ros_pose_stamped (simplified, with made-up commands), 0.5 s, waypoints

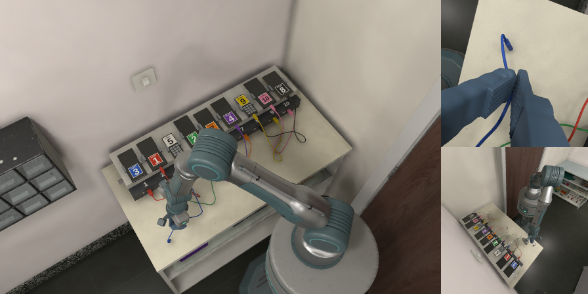R 408 347 909, 0 21 -98, 100 1 0, 1. Base. Camera -120 429 2403, 42 -24 -88, -55 -84 -3
pose: {position: {x: 0.4085, y: 0.3468, z: 0.9089}, orientation: {x: -0.701, y: -0.705, z: -0.074, w: 0.074}}
gripper: {position: 0.0013}
base: {forward: 0.0000, left: 0.0000, turn_left: 0.000}

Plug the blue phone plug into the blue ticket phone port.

pose: {position: {x: 0.3854, y: 0.3053, z: 0.8675}, orientation: {x: -0.692, y: -0.703, z: -0.128, w: 0.101}}
gripper: {position: 0.0000}
base: {forward: 0.0002, left: 0.0000, turn_left: -0.001}
